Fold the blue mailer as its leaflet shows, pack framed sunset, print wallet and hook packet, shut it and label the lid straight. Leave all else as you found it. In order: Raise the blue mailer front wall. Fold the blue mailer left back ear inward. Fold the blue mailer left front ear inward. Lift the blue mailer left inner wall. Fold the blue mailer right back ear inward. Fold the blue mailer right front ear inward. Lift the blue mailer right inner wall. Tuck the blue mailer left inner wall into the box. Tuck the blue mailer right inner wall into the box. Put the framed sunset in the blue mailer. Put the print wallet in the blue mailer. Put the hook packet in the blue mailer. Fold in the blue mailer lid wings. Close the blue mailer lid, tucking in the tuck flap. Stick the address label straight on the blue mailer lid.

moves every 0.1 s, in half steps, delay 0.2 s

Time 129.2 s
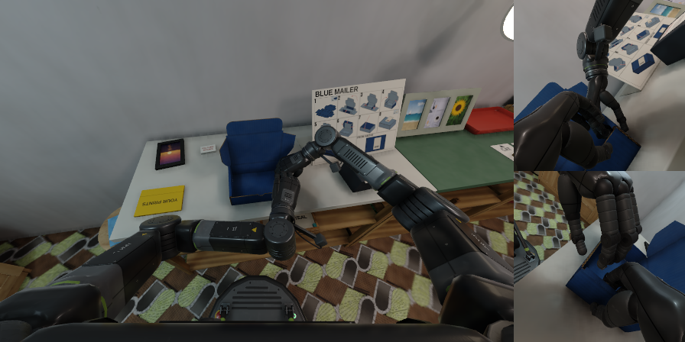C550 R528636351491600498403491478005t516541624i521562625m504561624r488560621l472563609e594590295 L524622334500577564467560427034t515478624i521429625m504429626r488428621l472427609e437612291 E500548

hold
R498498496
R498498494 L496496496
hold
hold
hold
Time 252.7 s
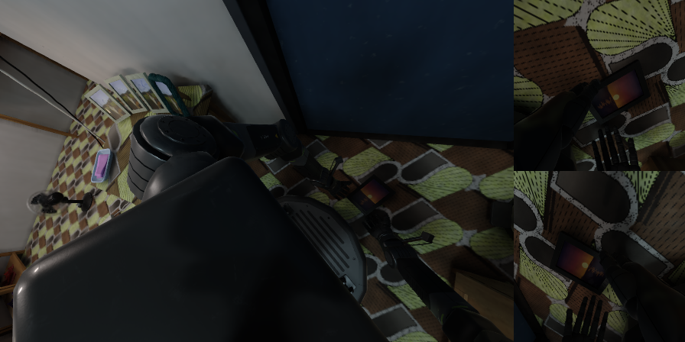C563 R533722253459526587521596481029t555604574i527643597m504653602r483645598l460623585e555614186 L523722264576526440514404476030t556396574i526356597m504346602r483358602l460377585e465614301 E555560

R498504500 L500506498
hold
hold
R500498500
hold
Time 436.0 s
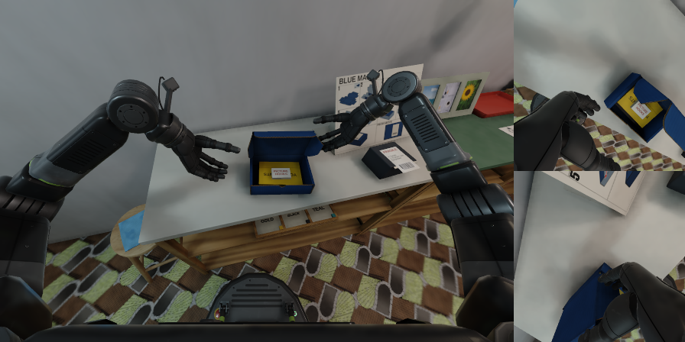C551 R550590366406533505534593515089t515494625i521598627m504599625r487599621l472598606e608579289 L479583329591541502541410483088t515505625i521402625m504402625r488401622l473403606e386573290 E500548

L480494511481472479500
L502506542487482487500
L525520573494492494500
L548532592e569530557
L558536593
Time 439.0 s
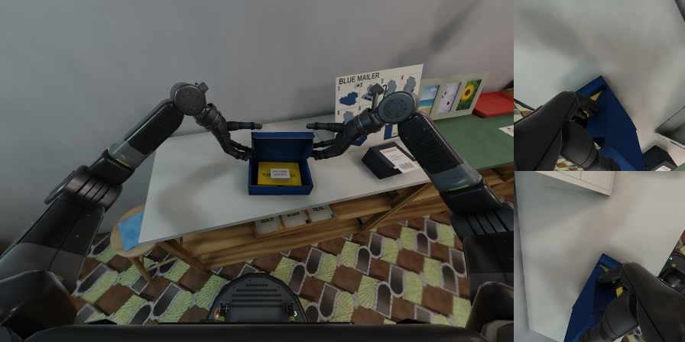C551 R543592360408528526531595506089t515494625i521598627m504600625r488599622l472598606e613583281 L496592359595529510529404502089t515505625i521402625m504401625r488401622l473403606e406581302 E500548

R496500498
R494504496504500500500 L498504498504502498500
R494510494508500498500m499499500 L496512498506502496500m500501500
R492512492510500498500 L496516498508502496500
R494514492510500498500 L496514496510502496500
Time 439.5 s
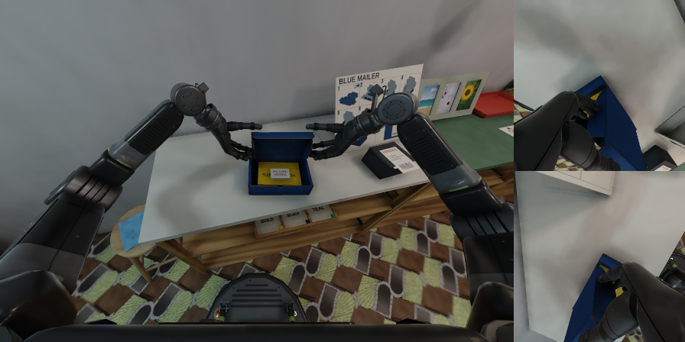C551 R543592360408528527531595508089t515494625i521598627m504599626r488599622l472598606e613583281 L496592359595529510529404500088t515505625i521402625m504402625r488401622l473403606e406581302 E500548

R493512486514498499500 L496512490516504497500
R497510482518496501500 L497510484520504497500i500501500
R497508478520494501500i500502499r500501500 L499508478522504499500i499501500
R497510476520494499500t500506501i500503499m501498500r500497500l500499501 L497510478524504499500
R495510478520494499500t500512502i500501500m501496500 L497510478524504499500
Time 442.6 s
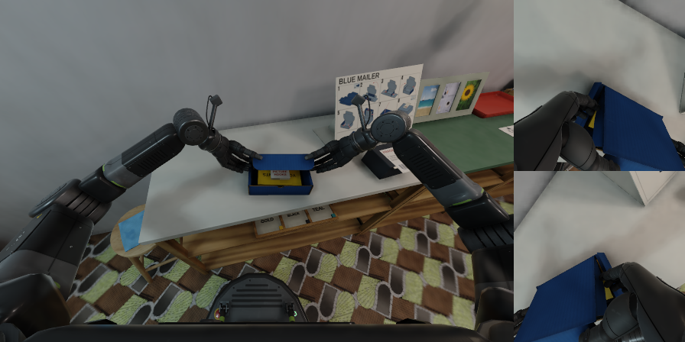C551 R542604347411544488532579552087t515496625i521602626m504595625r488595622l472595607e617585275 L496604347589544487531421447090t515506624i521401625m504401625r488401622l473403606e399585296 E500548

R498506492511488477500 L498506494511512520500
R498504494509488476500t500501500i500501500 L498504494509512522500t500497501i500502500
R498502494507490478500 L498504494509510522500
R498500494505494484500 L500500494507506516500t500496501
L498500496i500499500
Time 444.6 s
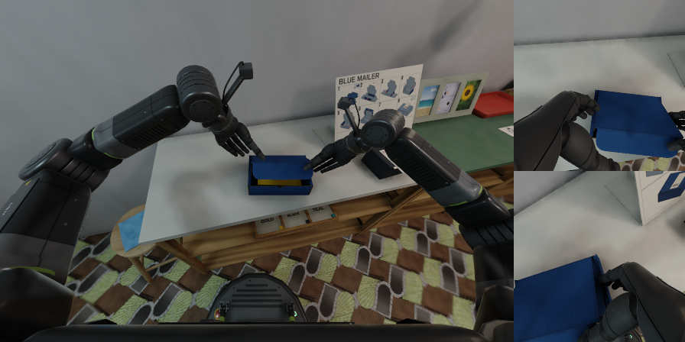C551 R542607345426566485541562567090t515493624i521598627m504599625r488600622l472599605e617583277 L497586339559578481535454418085t515503625i521404625m504402625r488402622l473404607e406565307 E500548

L530496491521528521500t500489500i500506500m500511500r500511500
Rt499503500 L530496491521528521500i500505500m500505500r500505500
L530496491521528521500t500497500i501503500m500504500r500505500
Rt499504501 L530496491521528521500t500501500i500501500m500501500
L528496491521528521500t500494499i500504500m500503500
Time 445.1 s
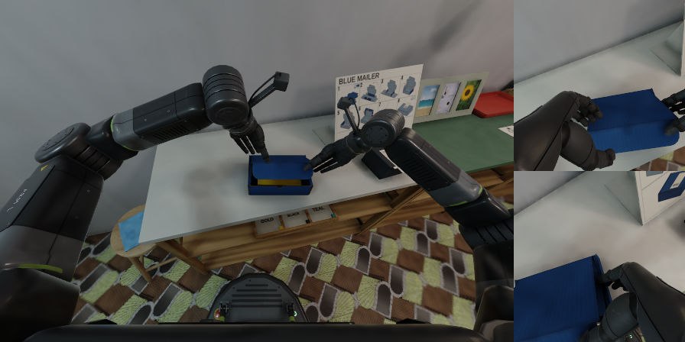C551 R542607345426566485541562567089t515494624i521598627m504599625r488600622l472599605e616583277 L504586338539591483520474406050t515485625i520420625m504420625r488419622l472420609e415560312 E500548

L528496491521528521500t500498500i500501500m500501500
L528496491521526521500t500494500i500504500m500502500
L530498489521526521500t500502500i500499500m500500501
L530500491521528521500m500499500
L528502491521528519500m500499500
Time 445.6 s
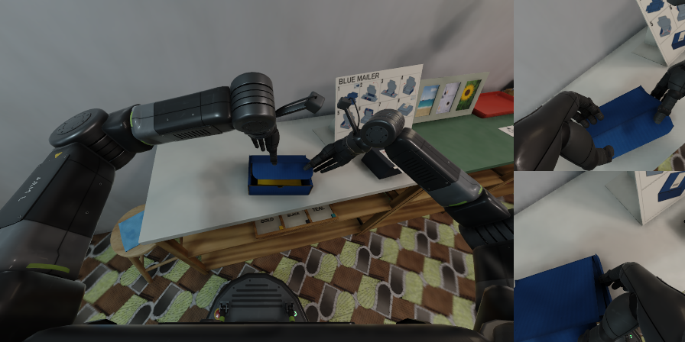C551 R542607345426566485541562567089t515494624i521598627m504599625r488600622l472599605e616583277 L511586337518598492500492400043t515482624i521424625m504423625r488422622l472420609e424554315 E500548

R500498498496492504500t499504501 L532516491519524517500
R504494498490480510500 L544540490513516511500e546502504
R510494500485470517500 L544552496498508508500
R512494499485466517500i500505498 L526548505480502507500
R510496500493464512500t499502500i500505497 L506532508474500505500
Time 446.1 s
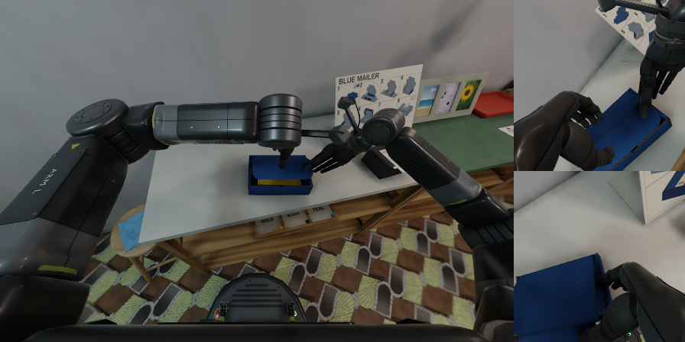C551 R543607344425563479536565567088t515496625i521598627m504599625r488600622l472599605e616583278 L519589336502600505480506402046t515484624i521423625m504422625r488422622l472420609e434551317 E500548

R506496498506464506500i501506497 L496514502482500503500
R504498496516464499500t500498499i501504498
R506500494522464497500t501497499i501504497 L498498496
R508504494522462495500i501504497 Li500501500
R508504494522462497500i501503497 Lm500501500
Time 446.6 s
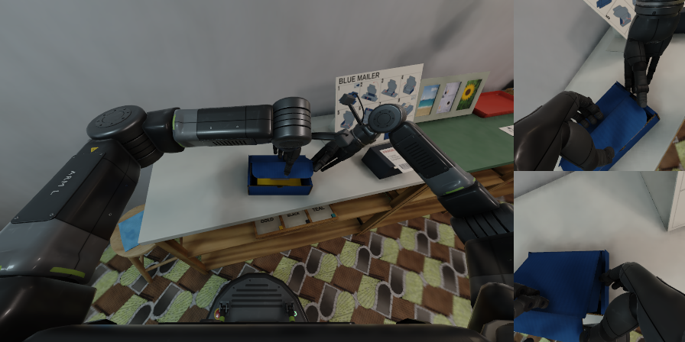C551 R545606343431557456510569572087t514498625i521600626m504599625r488600622l472599605e614583280 L522596336498600492479492403047t515484624i521422625m504422625r488422622l472420609e438554316 E500548

R506506494524466495500t500499500i500499500 Li500502500
R504506494528474495500i500496502
R502508492534482492500i500495502
R497510488538490492500 Li501501500
R495510488542496490500i500497501
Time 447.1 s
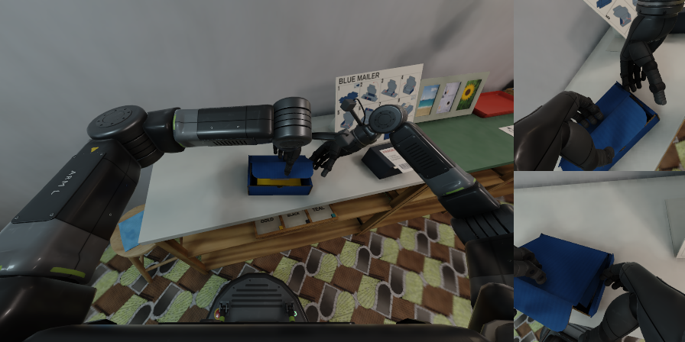C551 R548608342446568450489553584091t515495624i521602624m504599625r488600622l472599605e614584279 L522596337498600493479492402046t515484624i521423625m504423625r488422622l472420609e438554316 E500548

R495512488542498490500
R497512488542498490500i501498501
R497514488542498492500e528494447
R497514488542498492500i501500500
R495516488542498490500i500501500
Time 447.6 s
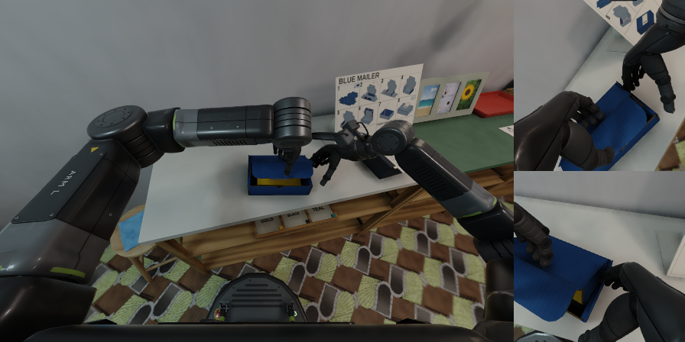C551 R548612341454585474487523596089t515494624i521598626m504599625r488600622l472599605e620584269 L522596337498600493479492402046t515484624i521422625m504423625r488422622l472420609e438554317 E500548

R496514490534498492500
R496514494i500501500 Li500502501
R498514496506498500500
R498516498i501501499
R498518498
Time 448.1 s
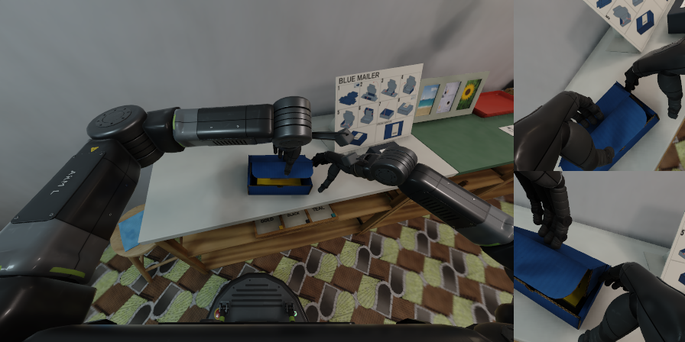C551 R548616340458591499486495599089t515494624i521599626m504599625r488600622l472599605e625583259 L522596337498600493479492402046t515484624i521422626m504423625r488422622l472420609e438554317 E500548

R498518498 Li500501499
R496518498
Li499501499
R496514498494500498500i498498501
Ri498497501
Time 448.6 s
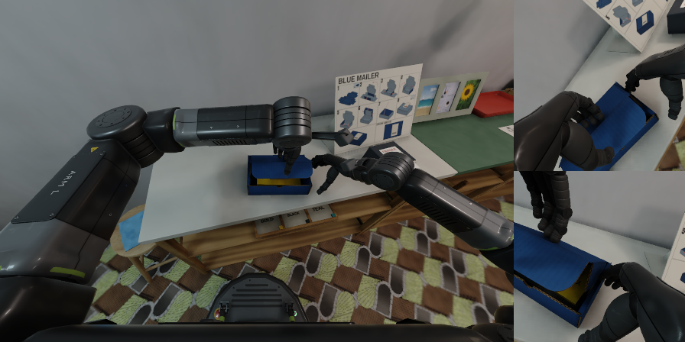C551 R549619341457590501486492599090t515494624i523601624m504599625r488600622l472599605e625584258 L522596337498600493479493402046t515484624i521423626m504423625r488422622l472420609e438554317 E500548

Li500501500
Ri497496501
Ri497495501
hold
Ri497494501 L498500502
Ri497494502 Li501501500
Ri497493502 Li501500500
Ri497493502
Ri497493501
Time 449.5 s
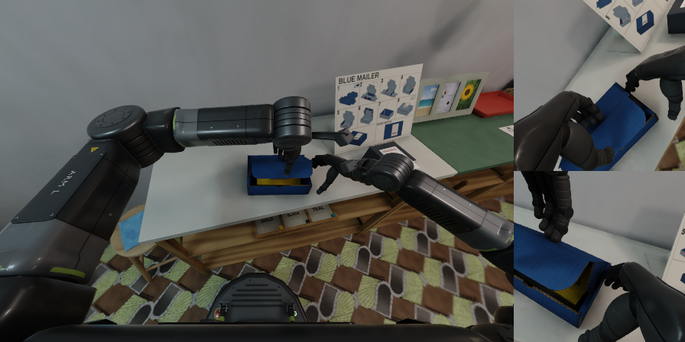C551 R548619341457590502486491599090t515494624i522601625m504599625r488600622l472599605e625584258 L522596337498600493479493402046t515484624i521423625m504423625r488422622l472420609e438554317 E500548

Ri497492501 L498502502502500500500
L496504500514500497500
Ri497492501 L494506500528498493500
Ri497492501 L492506498536498490500
Ri497491501 L492508498538498490500
Ri497491502 L494510496538498490500i499500500e494504500
L496512496538498490500
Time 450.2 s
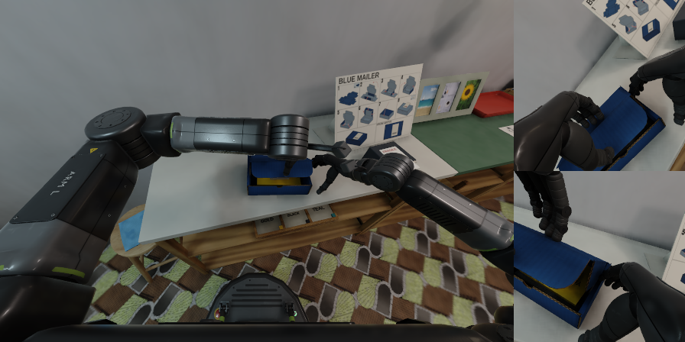C551 R548618341457590502486491599090t515494624i521601625m504599625r488600622l472599605e625584258 L521597337501600508480508402046t515484624i522423625m504423625r488422622l472420609e436555317 E500548

Ri497490502 L496512498538500490500
R500514498 L496514498536500492500
L496520504532500493500
Ri497489502 L499524512524500493500
L499526520510500498500
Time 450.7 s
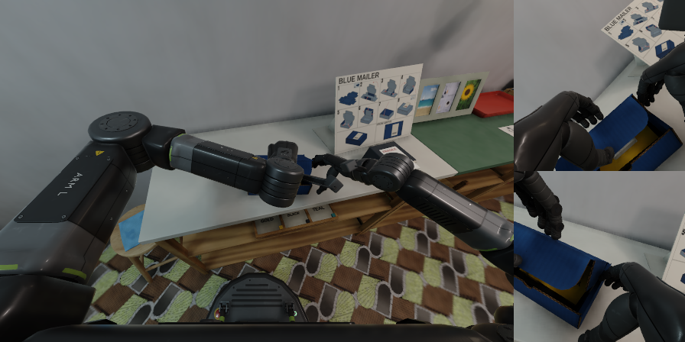C551 R548618341457590502486491599090t515494624i521600625m504599625r488600622l472599605e625584258 L521600338508592538482539410046t515484624i521423625m504423625r488422622l472420609e436557317 E500548

L499524528494500502500t500500501e496502498
L500520534480500505500e494496498
L502516534474500505500e492490500
Ri497489501 L499510524480500505500t500498500e496496500
hold
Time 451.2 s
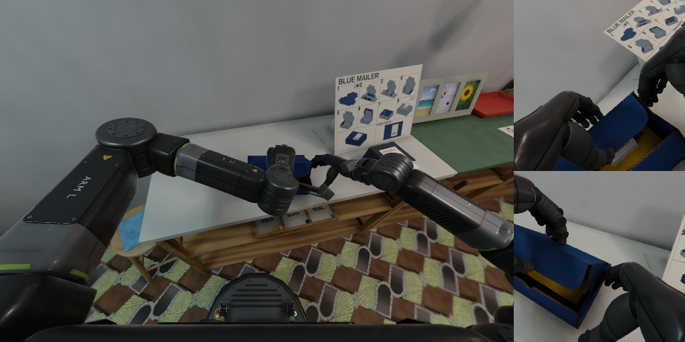C551 R548619341457590502486491599090t515494624i521600625m504599625r488600622l472599605e625585258 L521605342508590542482543412047t515485625i521423625m504423625r488422622l472420609e436560317 E500548

Lt500496500
Ri497489502
Lt500495499
Ri497488502 L498506502502500498500t500494499
L496516498506500498500t499494499
L496526496508500498500
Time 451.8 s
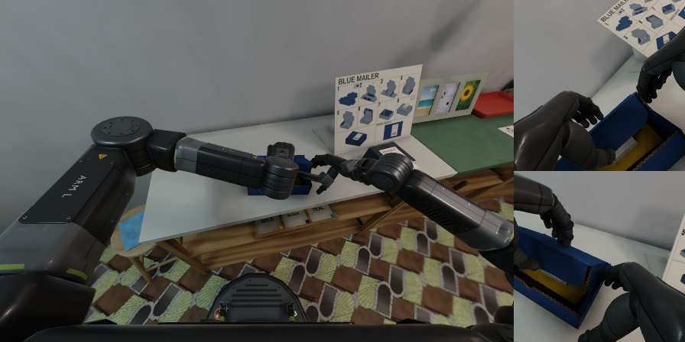C551 R548619341457590502486491599090t515494624i521600625m504599625r488600622l472599605e625585258 L521606345507594534482535408048t515486625i521423625m504423625r488422622l472420609e435559317 E500548

L498530494
L498530494504500500500t499495500
L498532492504500500500i501501500
Ri497487502 L498526492496500502500
L498514494480500505500e502494502
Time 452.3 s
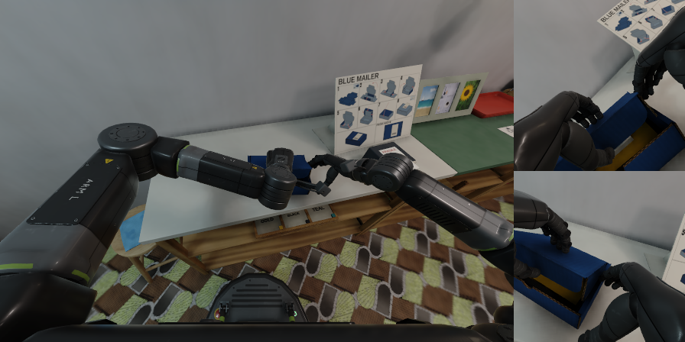C551 R548619341457590502486491599090t515494624i521600625m504599625r488600622l472599605e625585258 L521611343508592538482539410048t515485624i521422625m504422625r488422622l472420609e435563316 E500548

L500500496468500507500t499493499
L500496494462500510500t500494499m500501499r500502500l500502500
L499494486462500510500t500492499i500504500m500503499r500505500l500505500
L499494478464500508500t500490499m500505499
L499496478472502505500t500490499i500507500
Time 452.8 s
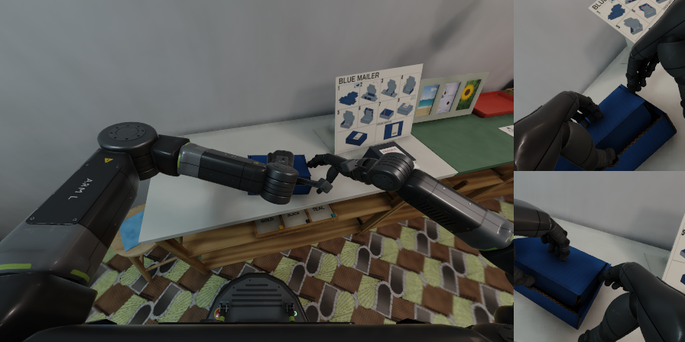C551 R548618341457590502486491599089t515494624i521599625m504599625r488600622l472599605e625584258 L521613341505597525481525405052t515486625i521420625m504418626r488422622l472420609e436562316 E500548

L499500486484502505500t500493499i500507499m500504500r500497500l501497500
Lt500506501i500502500m500501501r500495500l501496500
Lt500508501
Ri497488501 L498502496498500500500l500498500
R500512494
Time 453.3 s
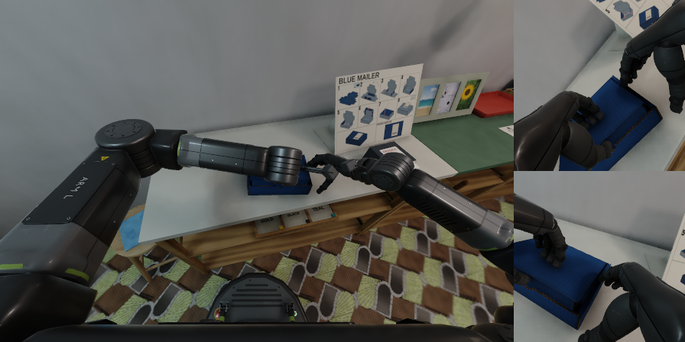C551 R548618341457590502486491599089t515494624i521599626m504599625r488600622l472599605e625584258 L521612337501600508481508402039t515476624i521423625m504423625r488424622l473422609e436561316 E500548

R500496494 L500512492502500500500
R502478494 L499522488508500498500
R508462496i499491501 L499530482512500497500e506514498
R518454499i501503500 L497528482512500497500m501501500
R528456497i502510499 L497524484512502497500
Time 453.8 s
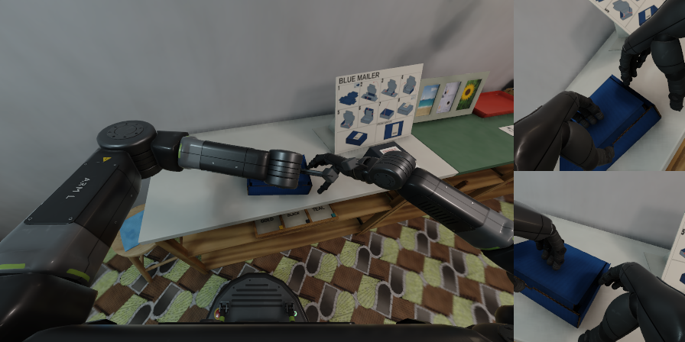C551 R549617340458591500486493599085t515494624i518590626m504599625r488600622l472599605e625583258 L521614336502600510481510402046t515483624i521423626m504422626r488422622l473420609e436562316 E500548

R530462497i502510499 L499518488510502498500
R520474497i502506499 L500514492510500496500m500503499
R508488500 L500514494508500498500
Lm500503499
Li500499500
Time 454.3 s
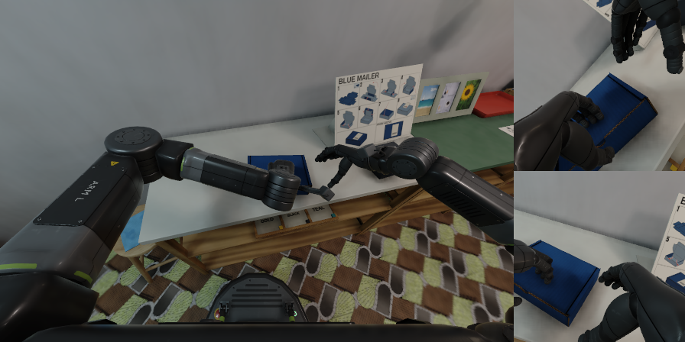C551 R554608340458591499486494599089t515494624i520598626m504599625r488600622l472599605e628577257 L521619334504598520481520404046t515484624i521423626m504421625r488422622l473420609e437565316 E500548

L498508496498500500500m500503500
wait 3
Lm500503501
R498500500
hold
hold
R492498498516502495500t500506500i500495500m500495500r500496500 L498470498m500503501
R484496497532504493500 L498436496e498462506
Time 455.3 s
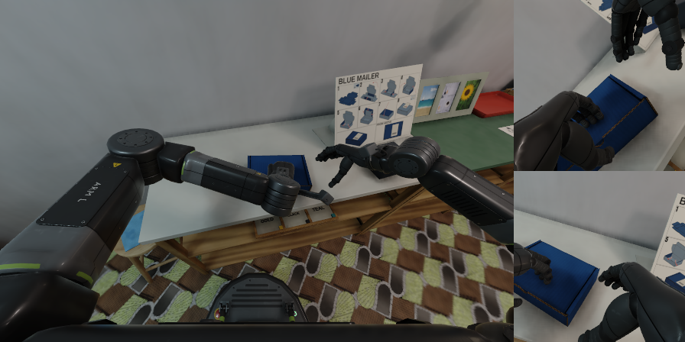C551 R555608340458591499486495599089t515494624i521599625m504599625r488600622l472599605e628577257 L521619335505597523481523405046t515484624i521422625m504422625r488422622l473420609e437566316 E500548

R478494493542504492500t500505500i500495500m500495500r500496500 L498436498m500501500
R476494493544504492500t500505500i500495500m500495500r500496500 Lm500498500
R476496493544504490500t500505500i500495500m500495500r500496500
R476496495542504490500t500505500i500495500m500495500r500496500l500503499 L498498500
R476496495542504490500t500505500i500495500m500495500r500496500l500504498
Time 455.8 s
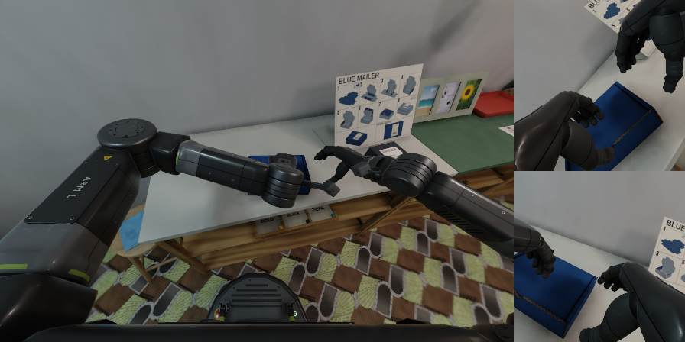C551 R552608340462590522488472595076t515501624i521592625m504593625r488595622l472599605e629579252 L521610334504598522481522404045t515484624i521422625m504424626r488422622l473420609e436561316 E500548

R478496495544504490500t500505500i500495500m500495500r500496500
R478498495544504490500t500504500i500495500m500495500r500496500 L498498498
R480498497544504490500t500504500i500495500m500495500r500496500
R478498497544504490500t500504500i500495500m500495500r500495500
R478498497544504490500t500504500i500495500m500495500r500495500
